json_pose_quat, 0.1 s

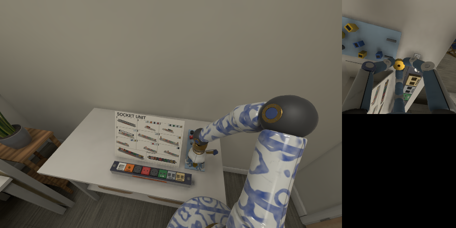R 400 91 88, 1 -1 -100, -96 29 -1, 21, tips 0 -18 146, 16 9 146, -16 9 146. Base. Camera 22 165 812, 72 12 -69, 16 -99 0
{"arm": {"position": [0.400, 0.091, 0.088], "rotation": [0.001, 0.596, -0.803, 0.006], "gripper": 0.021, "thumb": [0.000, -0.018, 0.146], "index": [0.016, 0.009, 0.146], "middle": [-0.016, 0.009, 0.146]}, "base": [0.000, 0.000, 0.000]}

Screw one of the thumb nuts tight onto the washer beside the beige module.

{"arm": {"position": [0.379, 0.100, 0.095], "rotation": [0.004, 0.741, -0.671, 0.004], "gripper": 0.005, "thumb": [0.000, -0.007, 0.142], "index": [0.004, 0.001, 0.140], "middle": [-0.003, 0.001, 0.140]}}
